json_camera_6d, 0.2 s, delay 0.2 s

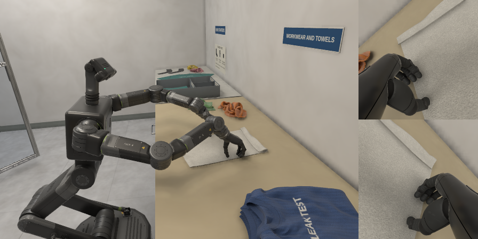R 276 178 1224, 7 92 38, 97 -15 19, 42, tips 15 19 124, 21 75 125, 4 75 125, -12 75 122, -28 77 110. L 217 88 1455, 6 93 37, -97 14 -19, 42, tips 15 -18 124, 21 -75 125, 4 -75 125, -12 -76 122, -28 -78 109. Base. Camera 1458, -6 -93 -37
{"right": {"position": [0.276, 0.178, 1.224], "rotation": [-0.231, -0.354, 0.906, 0.971, -0.146, 0.191], "gripper": 0.042, "thumb": [0.015, 0.019, 0.124], "index": [0.021, 0.075, 0.125], "middle": [0.004, 0.075, 0.125], "ring": [-0.012, 0.075, 0.122], "little": [-0.028, 0.077, 0.110]}, "left": {"position": [0.217, 0.088, 1.455], "rotation": [0.230, 0.351, -0.908, -0.971, 0.144, -0.191], "gripper": 0.042, "thumb": [0.015, -0.018, 0.124], "index": [0.021, -0.075, 0.125], "middle": [0.004, -0.075, 0.125], "ring": [-0.012, -0.076, 0.122], "little": [-0.028, -0.078, 0.109]}, "base": [0.000, 0.000, 0.000]}

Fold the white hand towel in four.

{"right": {"position": [0.275, 0.181, 1.225], "rotation": [-0.231, -0.354, 0.906, 0.971, -0.144, 0.191], "gripper": 0.039, "thumb": [0.015, 0.021, 0.124], "index": [0.021, 0.072, 0.125], "middle": [0.004, 0.073, 0.125], "ring": [-0.012, 0.072, 0.122], "little": [-0.028, 0.076, 0.110]}, "left": {"position": [0.217, 0.092, 1.456], "rotation": [0.231, 0.354, -0.906, -0.971, 0.147, -0.190], "gripper": 0.040, "thumb": [0.015, -0.021, 0.124], "index": [0.021, -0.073, 0.125], "middle": [0.004, -0.073, 0.125], "ring": [-0.012, -0.073, 0.122], "little": [-0.028, -0.076, 0.109]}, "base": [0.000, 0.000, 0.000]}
